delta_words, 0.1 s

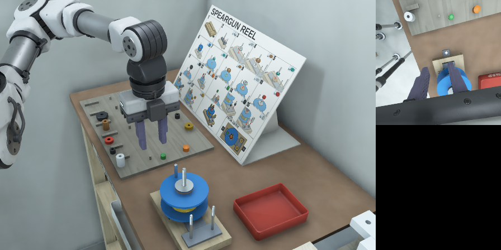R -75 500 643, 1 100 -1, 89 -1 45, 35. Base. Camera 1503, 0 58 81, 100 0 0

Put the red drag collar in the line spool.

R left 43 down 16 away 49 tipaway 0 B500500500
